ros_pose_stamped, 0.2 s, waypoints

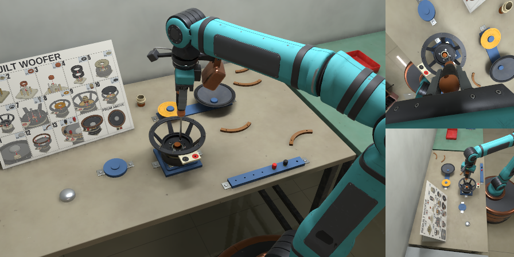R 421 251 215, 2 5 -100, 98 -19 1, 33. Camera -450 467 901, 72 -21 -66, -25 -97 3
pose: {position: {x: 0.4210, y: 0.2508, z: 0.2154}, orientation: {x: -0.772, y: -0.635, z: -0.022, w: 0.013}}
gripper: {position: 0.0325}

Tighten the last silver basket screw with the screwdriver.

pose: {position: {x: 0.4198, y: 0.2517, z: 0.2164}, orientation: {x: -0.875, y: -0.484, z: -0.024, w: 0.008}}
gripper: {position: 0.0232}
